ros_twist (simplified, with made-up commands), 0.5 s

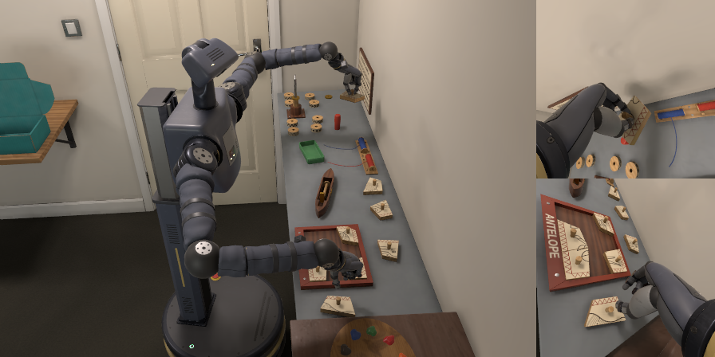R 510 -341 873, 0 0 -100, 54 84 0, 14, tips 15 27 125, 15 67 126, 7 43 74, -10 41 66, -21 39 60. L 502 595 1035, 2 0 -100, -86 -51 -1, 0, tips 15 -36 124, 17 -58 125, 7 -45 63, -10 -43 56, -22 -42 51. Base. Camera 527 -1388 1976, -17 80 -57, 98 17 -5

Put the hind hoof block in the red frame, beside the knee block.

right_twist: {linear: {x: -0.013, y: -0.040, z: -0.038}, angular: {x: 0.00, y: 0.01, z: 0.53}}
right_gripper: {position: 0.013}
right_thumb: {thumb_x: 0.000, thumb_y: 0.000, thumb_z: 0.000}
right_index: {index_x: 0.000, index_y: 0.000, index_z: 0.000}
right_middle: {middle_x: 0.000, middle_y: 0.000, middle_z: 0.000}
right_ring: {ring_x: 0.000, ring_y: 0.000, ring_z: 0.000}
right_little: {little_x: 0.000, little_y: 0.000, little_z: 0.000}
left_twist: {linear: {x: 0.017, y: -0.266, z: 0.000}, angular: {x: 0.00, y: 0.00, z: -0.34}}
left_gripper: {position: 0.000}
left_thumb: {thumb_x: 0.004, thumb_y: 0.001, thumb_z: 0.000}
left_index: {index_x: 0.000, index_y: 0.000, index_z: 0.000}
left_middle: {middle_x: 0.000, middle_y: 0.000, middle_z: 0.000}
left_ring: {ring_x: 0.000, ring_y: 0.000, ring_z: 0.000}
left_little: {little_x: 0.000, little_y: 0.000, little_z: 0.000}
cmd_vel: {linear: {x: 0.000, y: 0.000}, angular: {z: 0.000}}
